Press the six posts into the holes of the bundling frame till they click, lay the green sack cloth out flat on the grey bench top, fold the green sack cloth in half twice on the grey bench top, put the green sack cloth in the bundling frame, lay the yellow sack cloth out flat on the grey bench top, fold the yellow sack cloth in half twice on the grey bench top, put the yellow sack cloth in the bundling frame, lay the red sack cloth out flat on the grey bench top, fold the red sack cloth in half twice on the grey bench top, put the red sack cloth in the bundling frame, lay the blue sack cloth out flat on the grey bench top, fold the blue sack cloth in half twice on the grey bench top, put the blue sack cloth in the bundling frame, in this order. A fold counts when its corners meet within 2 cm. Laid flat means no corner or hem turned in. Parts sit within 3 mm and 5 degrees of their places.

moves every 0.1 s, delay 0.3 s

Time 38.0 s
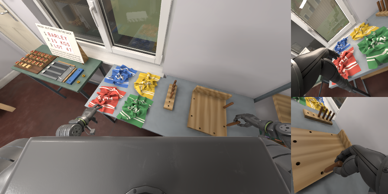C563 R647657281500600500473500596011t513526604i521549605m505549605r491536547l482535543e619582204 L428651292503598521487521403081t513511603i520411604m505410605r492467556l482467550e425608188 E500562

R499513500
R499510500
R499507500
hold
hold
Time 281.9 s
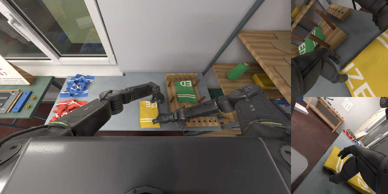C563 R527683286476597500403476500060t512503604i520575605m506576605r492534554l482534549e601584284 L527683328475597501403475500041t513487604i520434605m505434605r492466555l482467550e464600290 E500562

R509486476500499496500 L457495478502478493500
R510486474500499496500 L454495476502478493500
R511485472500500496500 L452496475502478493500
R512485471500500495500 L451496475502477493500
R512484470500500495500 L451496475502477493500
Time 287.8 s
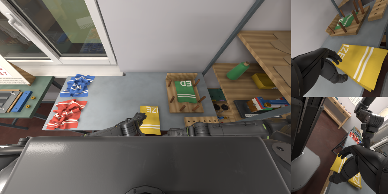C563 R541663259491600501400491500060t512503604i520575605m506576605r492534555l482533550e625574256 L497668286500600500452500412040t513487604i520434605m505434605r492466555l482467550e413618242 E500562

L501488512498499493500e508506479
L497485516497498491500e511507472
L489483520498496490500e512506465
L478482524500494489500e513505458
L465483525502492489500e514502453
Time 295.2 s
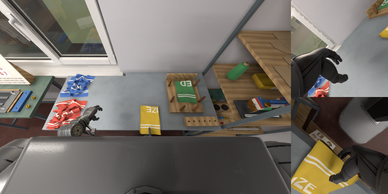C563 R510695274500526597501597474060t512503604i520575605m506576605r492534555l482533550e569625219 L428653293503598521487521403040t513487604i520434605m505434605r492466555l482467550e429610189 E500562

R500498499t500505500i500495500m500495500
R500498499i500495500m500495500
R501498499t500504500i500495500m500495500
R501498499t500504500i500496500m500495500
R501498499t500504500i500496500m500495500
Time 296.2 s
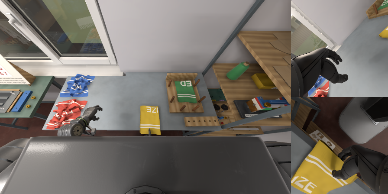C563 R510694273500526597501597474031t513517604i520560605m505560605r492534555l482533550e569625218 L428653293503598521487521403040t513487604i520434605m505434605r492466555l482467550e429610189 E500562

R501498499t500504500i500496500m500495500
R501498499t500504500i500496500m500495500
R500498499t500504500i500496500m500495500
R500498499t500504500i500496500m500495500
R500498499t500504500i500495500m500495500
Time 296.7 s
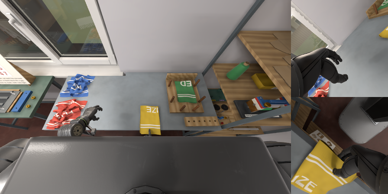C563 R510693273500526597501597474017t513523604i520553605m505552605r492534555l482533550e570625218 L428653293503598521487521403040t513487604i520434605m505434605r492466555l482467550e429610189 E500562

R500498499t500504500i500495500m500495500
Rt500504500i500495500m500495500
R501499500t500504500i499495500m500494500
Rt500505500i499495500m500494500
Rt500507500i499494499
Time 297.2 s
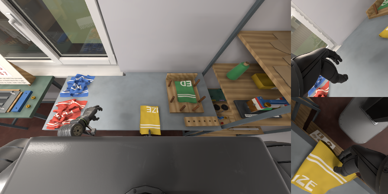C563 R510692272500526597501597474005t513528604i520546605m505545606r492534555l482533550e570625218 L428653293503598521487521403040t513487604i520434605m505434605r492466555l482467550e429610189 E500562

Rt500507498i499497499m499496498
Rt501516495i498493497m498491495r500500499l501500499
R500500500t502523492i497490496m498488494r500500497l501500498
Rt502525491i497488495m499487493
Rl501500498
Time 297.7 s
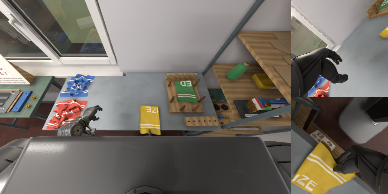C563 R510692272500526597501597474003t513527606i520543606m506542607r492534555l482533550e570625218 L428653293503598521487521403040t513487604i520434605m505434605r492466555l482467550e429610189 E500562

Ri496490496r500500498l501500498
Rr500500498
R501497501r500500498l500500498
R504487506r500500498l500500498
R507475512r500500498
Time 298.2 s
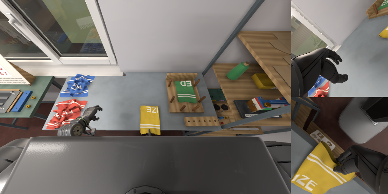C563 R510692272500526597501597474001t512527606i521540605m505541607r492534552l483533547e570625218 L428653293503598521487521403040t513487604i520434605m505434605r492466555l482467550e429610189 E500562

R510462520r500500498l500500498
R512454525r500501498e517495498
R513450531l500501499e512496495
R514450535e504496488
R515453540502501500500r499501499e497498488
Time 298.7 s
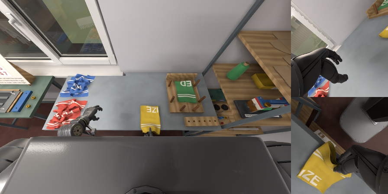C563 R512683277500526597500597474001t512527606i520540605m505541607r492533549l482533544e575624218 L428653293503598521487521403040t513487604i520434605m505434605r492466555l482467550e429610189 E500562

R515456544504501500500l500501499e494500495
R515459547505501500500e491503500
R515461548505500500500r500501499e491505508
R515462548505500500500l500501500e487506510
R516461548505500500500e490506517
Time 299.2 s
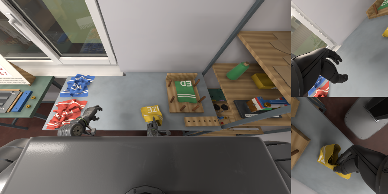C563 R518663292500525597500597475001t512527606i520540605m505541607r491535547l482534543e575623216 L428653293503598521487521403040t513487604i520434605m505434605r492466555l482467550e429610189 E500562

R517461546505501500500
R519460544505501500500
R521459542505501500500
R524457539505502500500
R527457537505502500500
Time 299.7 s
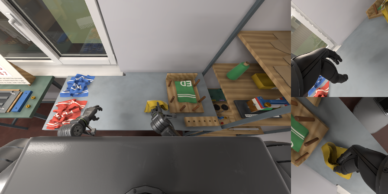C563 R524647312500519598500598481001t512527606i520540605m505541607r492536547l482535543e572625223 L428652293503598521487521403040t513487604i520434605m505434605r492466555l482467550e429610189 E500562

R529458536505502500500e508498530
R533463537506503499500
R536468539505503499500
R539476541504505499500
R541481542504506500500e519490532
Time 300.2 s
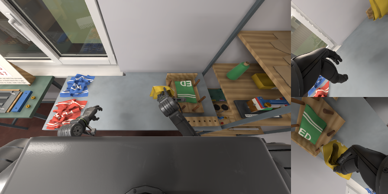C563 R534631327502513599499599487001t512527606i520540605m505541607r492536547l482535543e575625234 L428653293503598521487521403040t513487604i520434605m505434605r492466555l482467550e429609188 E500562

R543485543503506500500e519488530
R541488539503505500500e516489526
R528492527e510492517
R515496512501502500500
hold
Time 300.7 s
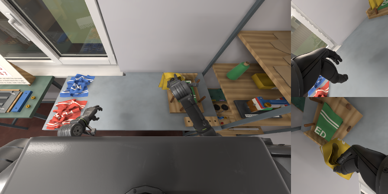C563 R550621345509507599500600493001t512527606i520540605m505541607r492536547l482535543e581622247 L428653293503598521487521403040t513487604i520434605m505434605r492466555l482467550e428609188 E500562

hold
hold
hold
hold
hold
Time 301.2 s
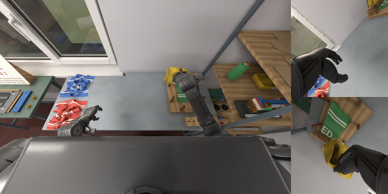C563 R557619352512505599499600495001t512527606i520540605m505541607r492536547l482535543e584620252 L428653293503598521487521403040t513487604i520434605m505434605r492466555l482467550e428609188 E500562

R499500498
hold
hold
hold
hold
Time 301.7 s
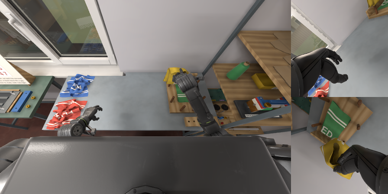C563 R557619351512505599499600495001t512527606i520540605m505541607r492536547l482535543e583620251 L428653293502598521487521403040t513487604i520434605m505434605r492466555l482467550e428609188 E500562

R514497514501502500500
R528495529501505500500
R539497541501507500500
R542503544500509500500e501490528
R540512544499510500500e495491529
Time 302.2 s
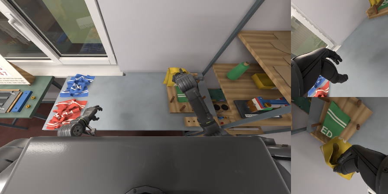C563 R559619354513505599499600495001t512527606i520540605m505541607r492536547l482535543e584619254 L428653293503598521487521403040t513487604i520434605m505434605r492466555l482467550e429610188 E500562

R536520541498511500500e490492528
R528531533498508501500e490494521
R520539523498505501500
R512545510498501501500
R507547500497499501500
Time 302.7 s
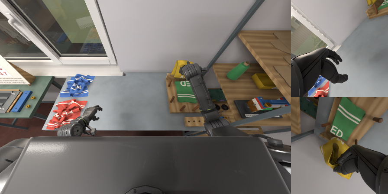C563 R574621370525506597499600495001t512527606i520540605m505541607r492536547l482535543e583616263 L428652293502598521486521403040t513487604i520434605m505434605r492466555l482467550e428609188 E500562

R506546489495495501500
R507543482492493502500
R509539474490491502500
R510535470489491502500e518500479
R510532466487491502500e519499479
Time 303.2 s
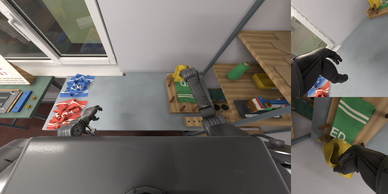C563 R580641374526511596497599490001t512527606i520540605m505541607r492536547l482535543e583616263 L428653293503598521487521403040t513487604i520434605m505434605r492466555l482467550e428609188 E500562

R509529465485491503500
R508527463484491503500e527491484
R507527462484492502500e528488486
R506527463483493501500
R505527464482494501500
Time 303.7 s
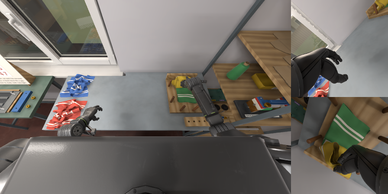C563 R583657362513529595496596472001t512527606i520540605m505541607r492536547l482535543e592615255 L428653293503598521487521403040t513487604i520434605m505434605r492466555l482467550e428610188 E500562

R503525466482494501500e517489498
R502525468482495501500e516488501
R502524470481495501500e514488506
R501523473481497501500e510489510
R501518478483498501500e508489513
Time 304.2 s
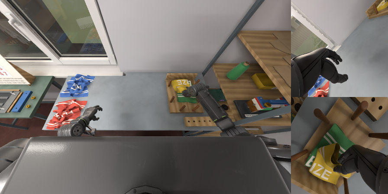C563 R585668348504549587498587451001t512528606i520540605m505541607r492536547l482535543e598611252 L428653293502598521486521403040t513487604i520434605m505434605r492466555l482467550e428610188 E500562

R501514483485499500500e506490514
R500508490490500500500e503493511
hold
hold
R500499499499500500500
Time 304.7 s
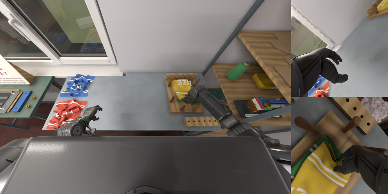C563 R585678337500570572500572430001t512528606i520540605m505541607r492536547l482535543e603606256 L428652293502598521486521403040t513487604i520434605m505434605r492466555l482467550e428610188 E500562

hold
hold
Rt503522492i498493497m499490494r500500501
Rt502509496i500504500m500503497r500498502l500500502e502497502
R500499499t501494499i502518502m500515500r500499505l501497504
Rt501488499i500517500m500522500r500499507l501498506
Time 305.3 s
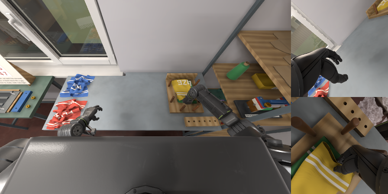C563 R585678336500572569500569428001t512528606i520540605m505541607r492536547l482535543e603606257 L428652293502598521487521403040t513487604i520434605m505434605r492466555l482467550e428610188 E500562

Rt500486500i500518499m499518499
Rt500492499i499511498m500508498r500500504l500500503
Rt500497500i499506500
Ri499501500
hold
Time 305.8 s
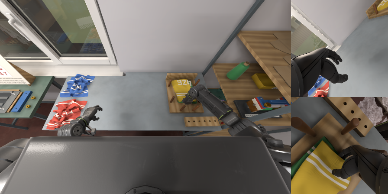C563 R585678336500572569500569428031t513517605i521559606m505563606r492534554l482533549e604605257 L428653293502598521486521403040t513487604i520434605m505434605r492466555l482467550e428609188 E500562

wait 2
Re503496502
R500498499
hold
R500497499
hold
R500495495498500500500
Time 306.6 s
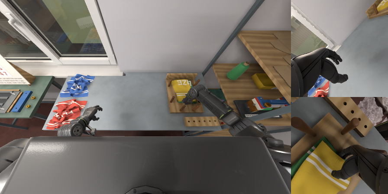C563 R585678336500572569500569428034t513516605i520562605m506563605r492534555l482533550e605604258 L428653293502598521486521403040t513487604i520434605m505434605r492466555l482467550e428609188 E500562

R499491487494499500500e510489502
R499480482492499500500e519479502
R499467481e527469502
R499454485499500500500e531461501
R497448489503500500500e531457500
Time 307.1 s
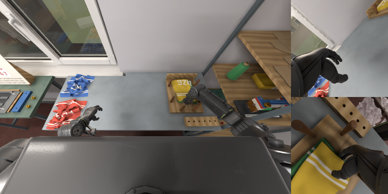C563 R585677334500574568500568426034t513516605i520562605m506563605r492534555l482533550e606603258 L428653293502598521486521403040t513487604i520434605m505434605r492466555l482467550e428610188 E500562

R492446493507500500500e526461498
R485447496510500500500e519471495
R476450499513500500500
R467455501515500500500
R460461502515500501500
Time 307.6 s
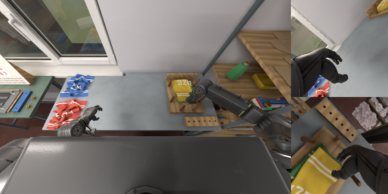C563 R584659329500574567501567426034t513516605i520562605m506563605r492534555l482533550e618588258 L428652293502598521486521403040t513487604i520434605m505434605r492466555l482467550e428610188 E500562

R455466502515500501500e495500512
R457472502513499501500e494498517
R463478501511499500500e493497519
R473485500508500500500e495498515
hold
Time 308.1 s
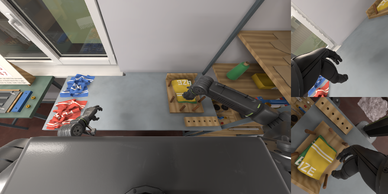C563 R569639330500558582500582442034t513516605i520562605m506563605r492534555l482533550e619584260 L428653293502598521486521403040t513487604i520434605m505434605r492466555l482467550e428610188 E500562

hold
hold
hold
hold
R497500499500501502500
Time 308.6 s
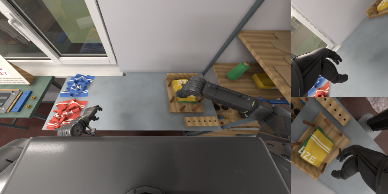C563 R561634330500550587501587450034t513516605i520562605m506563605r492534555l482533550e618583264 L428652293502598521486521403040t513487604i520434605m505434605r492466555l482467550e428609188 E500562

R490501498500504506500
R481502497500508513500e494514496
R471504495500514521500e490523492
R464505492499521529500e486532486
R459505489497528536500e482538480
R459504487494535542500e479543472
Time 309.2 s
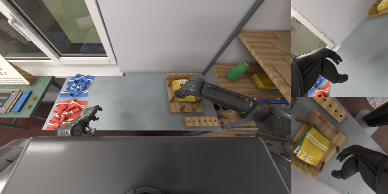C563 R556635330501550586486586450034t513516605i520562605m506563605r492534555l482533550e616587263 L428653293502598521486521403040t513487604i520434605m505434605r492466555l482467550e428609188 E500562

R463503486491542548500e476546462
R473504485487549551500e473546450
R487505484484555553500e470543438
R503508482481560553500e468537428
R521513479479563551500e467528420
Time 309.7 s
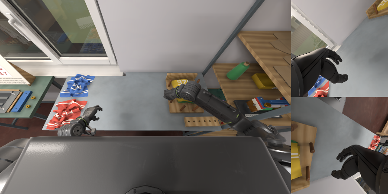C563 R541637325509560580426558465034t513516605i520562605m506563605r492534555l482533550e609601255 L428653293503598521486521403040t513487604i520434605m505434605r492466555l482467550e428609188 E500562

R538517475479564548500e467518416
R551521470480563543500e467507415
R561523464482561536500e468497418
R565522459484556530500e469489424
R564519456487550523500e472484434
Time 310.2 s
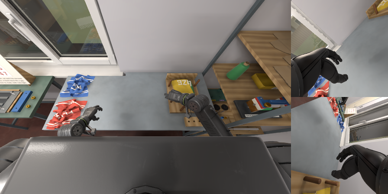C563 R546643317510588546409489541034t513516605i520562605m506563605r492534555l482533550e597615226 L428653293503598521486521403040t513487604i520434605m505434605r492466555l482467550e428609188 E500562

R558516458490542517500e475482445
R548511463493534512500e480484458
R535507473495524507500e485488471
R520504484
hold
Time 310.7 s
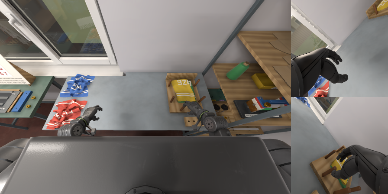C563 R573652298497597523474477594034t513516605i520562605m506563605r492534555l482533550e584610193 L428653293503598521486521403040t513487604i520434605m505434605r492466555l482467550e428610189 E500562

hold
hold
R500500500500500500500
hold
R500500500
B499504500
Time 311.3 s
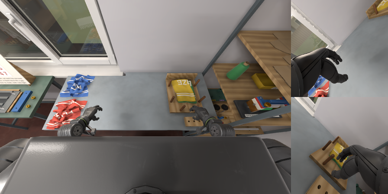C563 R578653294497598521486479597034t513516605i520562605m506563605r492534555l482533550e582608189 L428652293502598521487521403040t513487604i520434605m505434605r492466555l482467550e428610189 E500562

B498510500
B496518500
B494525500
B492533499
B491539499
B489545499
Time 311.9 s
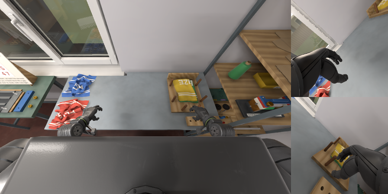C563 R578653293497598521486479597034t513516605i520562605m506563605r492534555l482533550e582608189 L428652293502598521486521403040t513487604i520434605m505434605r492466555l482467550e428610189 E500562

B488551499
B487556499
B486560500
R498499500 B484564500
B484568499
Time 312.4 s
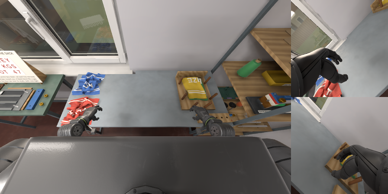C563 R578653294497598521486479597034t513516605i520562605m506563605r492534555l482533550e581608189 L428652293502598521486521403040t513487604i520434605m505434605r492466555l482467550e427610189 E500562

B484570498
B484570499
B483571499
B483571499
B483570499
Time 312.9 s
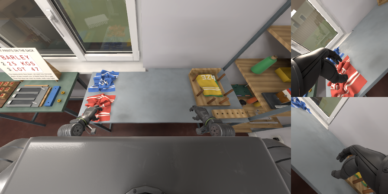C563 R578652294497598521486479597034t513516605i520562605m506563605r492534555l482533550e586608190 L428652293502598521487521403040t513487604i520434605m505434605r492466555l482467550e432610190 E500562

B484568499
B485565499
B485562499
B486558499
B488553499
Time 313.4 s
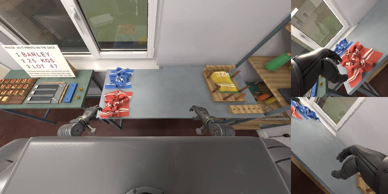C563 R578652294497598521486479597034t513516605i520562605m506563605r492534555l482533550e582608189 L428652294503598521487521403040t513487604i520434605m505434605r492466555l482467550e429610189 E500562

B489547500
B490541500
B492535500
B493528499
B495521499
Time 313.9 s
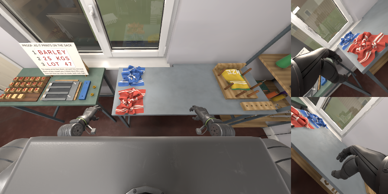C563 R579652294497598521486479597034t513516605i520562605m506563605r492534555l482533550e583608189 L429653293503598521487521403040t513487604i520434605m505434605r492466555l482467550e429610189 E500562

B497513500
hold
hold
hold
hold
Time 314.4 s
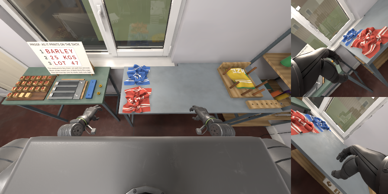C563 R579652294497598521486479597034t513516605i520562605m506563605r492534555l482533550e583608189 L429653294503598521487521403040t513487604i520434605m505434605r492466555l482467550e430610189 E500562

hold
hold
R489503504499500500500t500499500i500502500m500501501 L505503503499500500500t500495500i500505500m500505500
R478507508498501500500 L511507507498500500500
R463511514497501500500m500501500 L519511512497499500500t500499500i500501500m500501500e510513514
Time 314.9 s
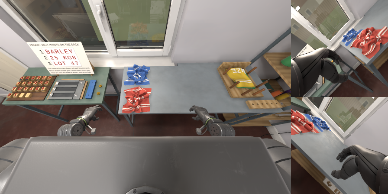C563 R578652294497598521486479597034t513516605i520562605m506563605r492534555l482533550e582608189 L428652293503598521487521403040t513487604i520434605m505434605r492466555l482467550e428610189 E500562

R452514518496501499500e468524520 L523514516496499500500t500494499i500502499m500502499r500500499e509515518
R443516520495501499500e476522525 L526516518496499501500t500499500i500501500m500501500r500501500e508516521
R440516521495502499500e484520528 L528518518495499501500t500496500i500502500m500502500r499500500e506515523
R439517522495502500500e487519532 L529517518495499500500t501491498i500505499m500505499r500500498l500500498e506515524
R439517522496502500500e489518535 L529517518495499500500t500499500i500501500m500501500r500499500l500500501e502513525
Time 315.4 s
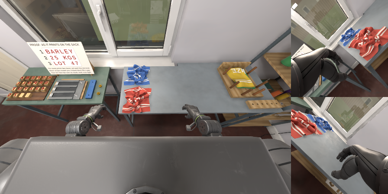C563 R563657299498599516487484598037t512515605i520564605m506564605r492534555l482533550e571616195 L435657298502599517487517402029t513481604i520439605m505439605r492466555l482467550e432615194 E500562

R439517521496502500500e490517539 L529517518495500500500t499503501i500499501m500499501r500500501e498512526
R439517521496501500500e491516542 L529518518495500501500t499506501e500512527
R439517521495501500500e490515546 L529518518495499500500i500499500e500511528
R439517521495501500500e489513550 L529518518495499500500e504511528
R439517521495502500500e488510554 L528516517495499500500e504510528
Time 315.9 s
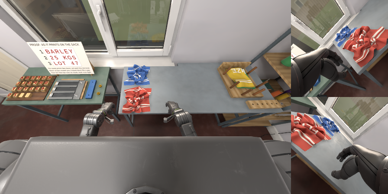C563 R538665308499600510490490599037t512515605i520564605m506564605r492534555l482533550e566623210 L447665305501600509488509401028t513480604i520440606m505440605r491466555l482467550e433620205 E500562

R440518521495502500500e487507557 L527517516496499500500e505509528
R444524519496501500500e488503557 L526524515496499500500e506508528
R451530517496501500500e488500554 L525532515496499500500e505507529
R467537511e489498539 L518538511e505505524
R483540506e490498523 L511540506e499503518
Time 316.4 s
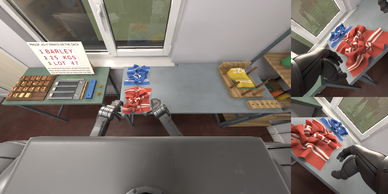C563 R512673316500600503493497600037t512515605i520564605m506564605r492534555l482533550e560628232 L459673312501600502490502401030t512482604i520440605m505440606r491466556l482467551e435624216 E500562

R494536501 L505535501e494501513
R499529498 L502528499e494500510
R501518498 L500517498
R501509499
hold
